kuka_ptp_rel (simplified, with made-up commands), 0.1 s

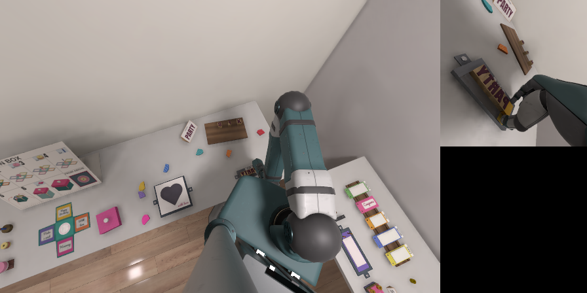R joints -29 84 132 -77 -27, 308 136 28, 23 -19 -95, 63 77 0, 18, tips 16 23 124, 16 69 125, 6 43 74. Torso joints 859. Base. Head 31 69. Camera -12 201 984, 31 18 -93, 51 -86 0

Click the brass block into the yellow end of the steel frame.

PTP_REL {A1 0.02, A2 0.02, A3 -0.02, A4 0.01, A5 -0.09}
GRIP(12.8)
SET_thumb({thumb_x 0.1, thumb_y 1.0, thumb_z 0.0})
SET_index({index_x 0.0, index_y -1.1, index_z -0.2})
